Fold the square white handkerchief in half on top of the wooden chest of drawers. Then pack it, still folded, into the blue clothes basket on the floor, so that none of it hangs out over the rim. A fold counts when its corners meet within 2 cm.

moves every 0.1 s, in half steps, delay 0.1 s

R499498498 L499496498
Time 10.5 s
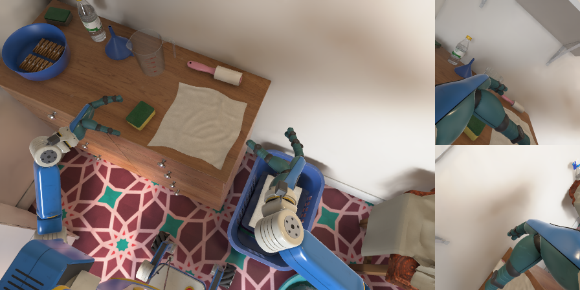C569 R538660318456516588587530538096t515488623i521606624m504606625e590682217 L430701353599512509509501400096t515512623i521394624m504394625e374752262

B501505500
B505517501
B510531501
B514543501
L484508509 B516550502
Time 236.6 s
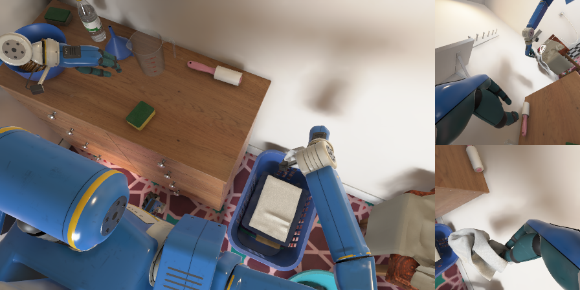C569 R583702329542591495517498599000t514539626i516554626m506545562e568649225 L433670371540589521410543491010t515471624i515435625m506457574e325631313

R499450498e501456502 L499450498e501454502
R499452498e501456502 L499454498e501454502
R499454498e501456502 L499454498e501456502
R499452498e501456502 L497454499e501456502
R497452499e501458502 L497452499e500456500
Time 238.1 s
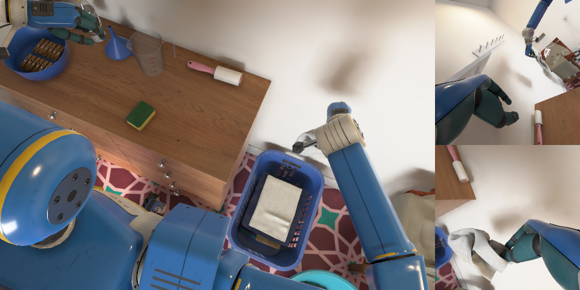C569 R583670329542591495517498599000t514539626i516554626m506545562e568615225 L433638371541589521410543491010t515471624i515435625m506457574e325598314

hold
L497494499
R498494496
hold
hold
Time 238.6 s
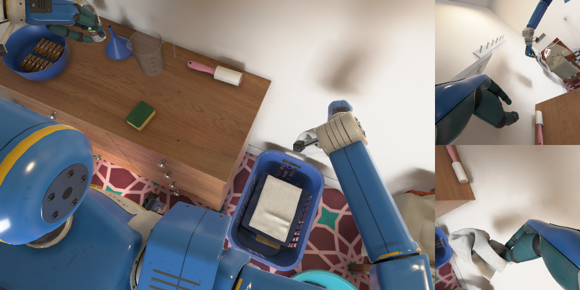C569 R583669329542591495517498599000t514539626i516554626m506545562e568613225 L433637371540589521410543491010t515471624i515435625m506457574e325595314

hold
hold
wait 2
R484496509
R470498521
R449500539
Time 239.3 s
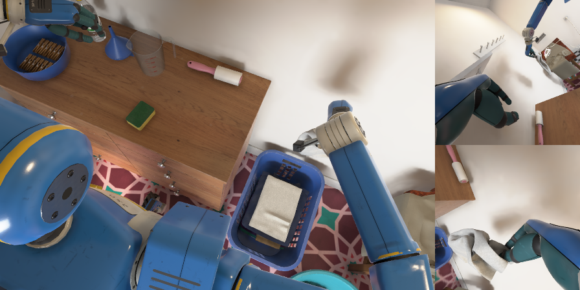C569 R582669329542591495517498599000t514539626i516554626m506545562e568613226 L433637371541589521410543491010t515471624i515435625m506457574e325595314

R436502549
R423502558
R418502563499500498500
R414502564
R413502562
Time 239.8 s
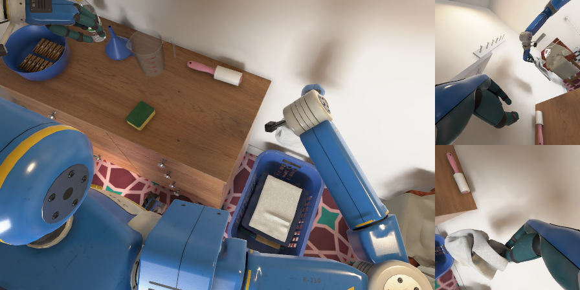C569 R567670342542591494517498599000t514539626i516554626m506545562e575633243 L433637371540589521410543491010t515471624i515435625m506457574e325595314

R415502561
R417504561
R421506561 L498496496
R424508558
R428512556
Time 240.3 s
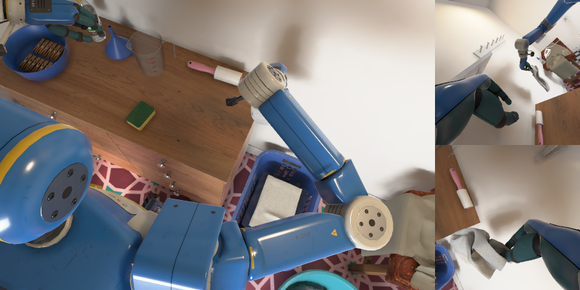C569 R546671358542591494517499599000t514539626i516554626m506545562e571645271 L433637371540589521410543491010t515471624i515435625m506457574e325595314

R430514555e460512586
R433514556
R436514555
R437516552
R443516550
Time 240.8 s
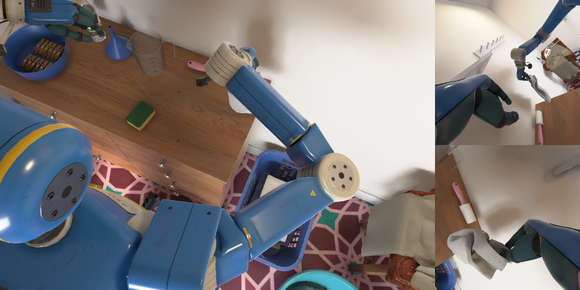C569 R529675372542590494517499599000t514539626i516554626m506545562e561649292 L433636371540589521410543491010t515471624i515435625m506457574e325595314

R453512539
R468508526
R484504513
hold
R501496497
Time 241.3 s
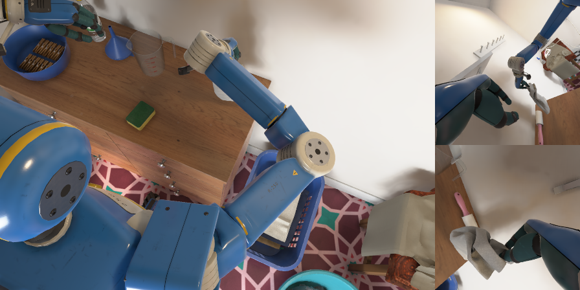C569 R519679382542590494517499599000t514539626i516554626m506545562e553651303 L432637372541589521410543491010t515471624i515435625m506457574e325595314

hold
hold
hold
hold
hold
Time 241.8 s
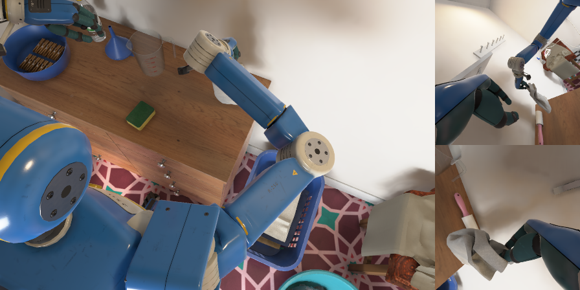C569 R519679382542590494517498599000t514539626i516554626m506545562e553651303 L432636371541589521410543491010t515471624i515435625m506457574e325595314

R502496495
hold
hold
hold
hold
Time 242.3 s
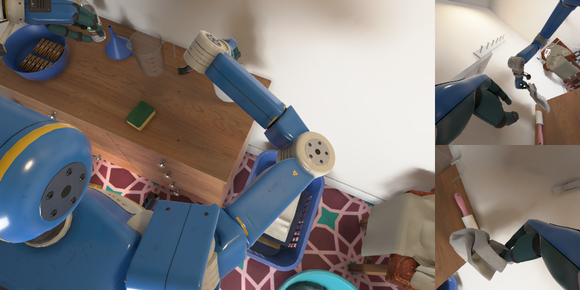C569 R519679382542590494517498599000t514539626i516554626m506545562e553651303 L432636371541589521410543491010t515471624i515435625m506457574e325595314

hold
hold
hold
R500512489
R499530481
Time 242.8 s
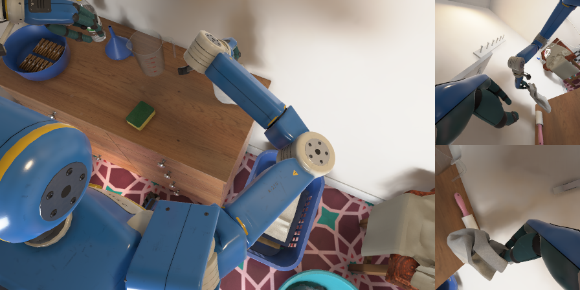C569 R519679382542590494517498599000t514539626i516554626m506545562e553651303 L432636371541589521410543491010t515471624i515435625m506457574e325595314

R497544473
R497548467
R494550459
R491550454e509524475
R487550449
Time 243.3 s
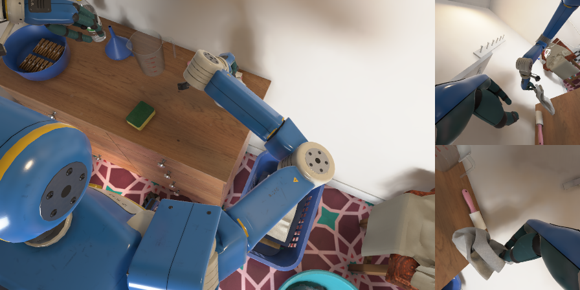C569 R518689376542590495517498599000t514539626i516554626m506545562e555657298 L432636371541589521410543491010t515471624i515435625m506457574e325595314

R488550446
R488552446
R489552448498502501500
R487552449
R488552451501502502500
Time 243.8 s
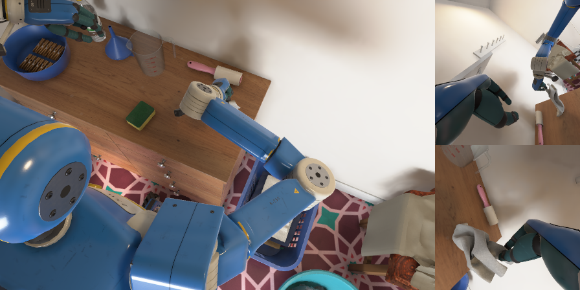C569 R515701364542590495516498599000t514539626i516554626m506545562e557664291 L432636371541589521410543491010t515471624i515435625m506457574e325595314

R489554453503502503500
R492554456504502505500e507526465
R494556459506504508500
R495556461506504510500
R496554465506504510500
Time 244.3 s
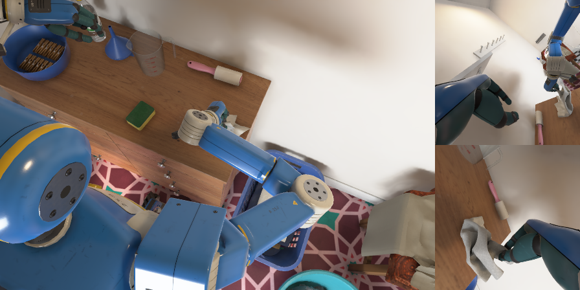C569 R512715353540592495518497598000t514539626i516554626m506545562e558672282 L432636371541589521410543491010t515471624i515435625m506457574e325595314

R498552468506504508500
R497548473505504507500
R497544477504502505500
R496540480
R498536484501500502500e497510488
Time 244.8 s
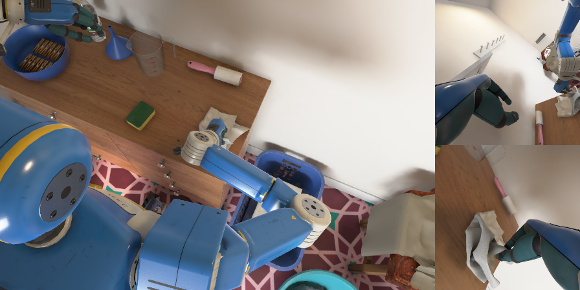C569 R511730346532595499522494597000t514539626i516554626m506545562e557678273 L432636371541589521410543491010t515471624i515435625m506457574e325595314

R496534486
R499528487
R498518490
hold
hold
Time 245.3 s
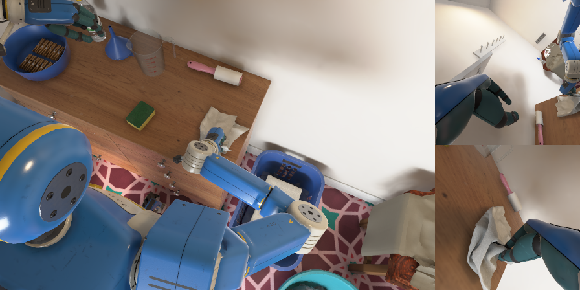C569 R510738343532595499522494597000t514539626i516554626m506545562e557681270 L432636371541589521410543491010t515471624i515435625m506457574e325595314

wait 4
R500496500
hold
hold
hold
R501498497t502514495i502487495m500500501 Lt500506500i500494500
Rt501502498i500498498m500499505
Rt501489499i499513500m500497508 Lt500505500
Rt501484499i499518500m500499506
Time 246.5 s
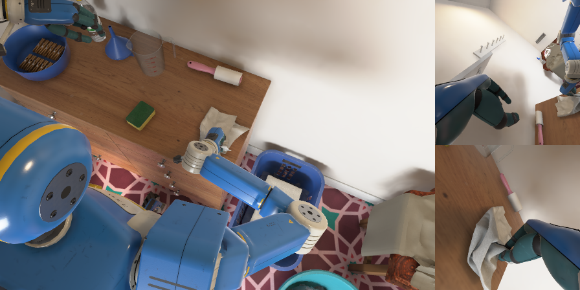C569 R510738343532595499522494597000t514539626i516554626m506545564e556681270 L432636371541589521410543491016t515475624i515432625m506457574e325595314

Rt501483499i499517499m500500507
Rt500490499i499508499
Rt500497500m500499503
Ri500499500m500500502
hold
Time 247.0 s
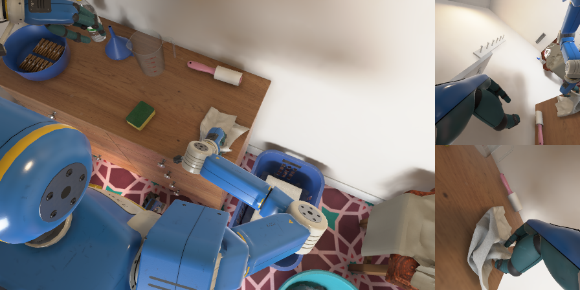C569 R510738343532595499522494597019t515523624i515571625m506543573e556681270 L432636371541589521410543491019t515477624i515430625m506457574e325595314

hold
R497490499 L503504497
R493474499 L507516495e496510512
R488456498 L512530497498498501500e497516523
R488444498502502504500 L516542502495494498500e499524535
R495446498503504507500 L522546510490486498500e503524542
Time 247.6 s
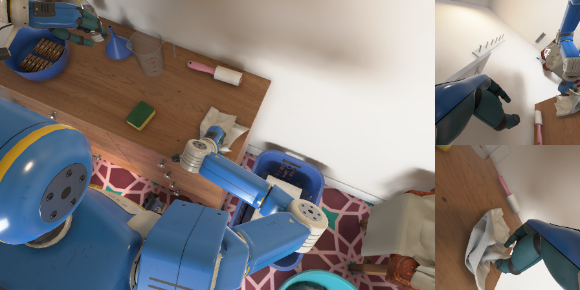C569 R509734343532595499522494597019t515523625i515570625m506544574e557680271 L434640371540589521410543491019t515477624i515430625m506457574e325597316

R507456497505506511500 L527542517484478494500e507526547
R516468496505506513500 L529534518484476492500e506536550
R517478495505506513500 L526526515484476492500
R516480496505506511500 L523522514486478493500
R516480496505506511500 L523526519486478493500e495602556
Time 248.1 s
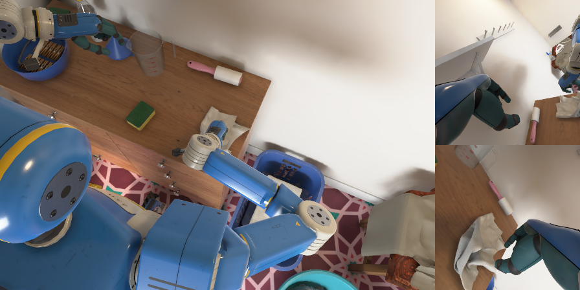C569 R510724343523597501527492596019t515523625i515570625m506544574e560677269 L440650375542589517415545471019t515477624i515430625m506457574e325605327

R516476498506506515500 L529534523484474492500e505622565
R521474498506506515500 L533540523481470491500
R521474498507506517500 L538542519481468491500
R520474496507508517500 L542544513481468491500
R522474495507508517500 L542548508481470491500
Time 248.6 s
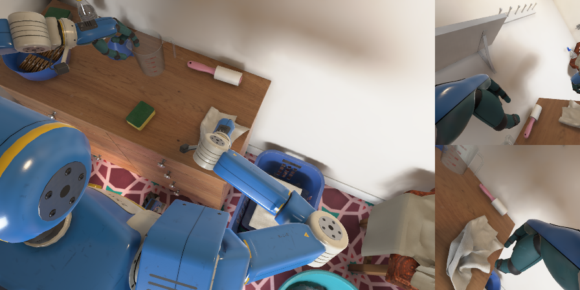C569 R513719343511599505533491594019t515523625i515570625m506544574e564673262 L447660380545589512428544447019t515477624i515430625m506457574e327633342

R523476497507508517500 L542550502481470491500
R523478497507508517500 L542554497481470491500
R526482496508508518500e517472463 L542558491479470491500
R531488491510508520500e517468452 L541564485479470491500
R531492487511510521500 L540564477481472491500
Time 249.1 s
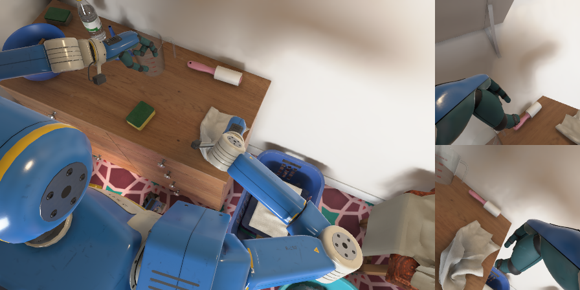C569 R518714342497599510541492591019t515523625i515570625m506544574e568667253 L458673381549587509448537423019t515477624i515430625m506457574e340659350

R532496484509510522500 L540564470481472491500
R532498482510510524500 L536564466482470492500
R534498484510512524500 L530562464480470493500
R532498484510512524500 L522556460479470491500e550570468
R532498484510512524500 L518552460481472491500
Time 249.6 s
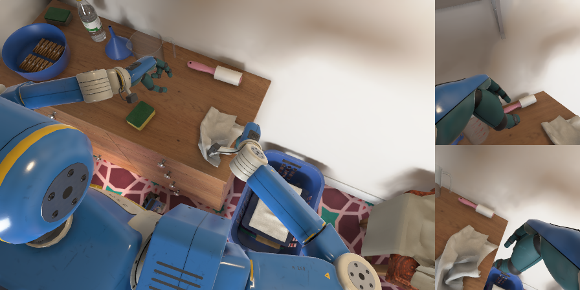C569 R526713339479596520550493586019t515523625i515570625m506544574e570660239 L468690375554584507472525407019t515477624i515430625m506457574e355683347

R530498483510510524500 L514548460481470491500
R530500483510510524500 L512546460479470491500
R531500485509510522500 L511542465481472491500
R530500488508510520500 L512540471482474492500
R524500490508510518500 L511536480484478494500e531532470
